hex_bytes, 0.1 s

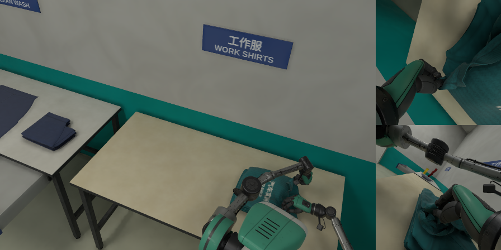R 526 1416 1009, -61 74 28, -66 -67 35, 0, tips 14 34 124, 21 49 125, 3 49 127, -13 47 121, -28 49 109. L 641 1424 1213, -29 74 61, -78 -55 29, 0, tips 19 -48 122, 22 -58 127, 5 -45 124, -12 -47 122, -27 -49 109. Base. Camera 2336, 1 65 76, 100 -2 0

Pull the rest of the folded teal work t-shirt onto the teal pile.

7FC7E181B800800800FFF8008008008008008008008008008008008008008008008167DE823800800800FFF800800800800800800800800800800800800800800800800800800
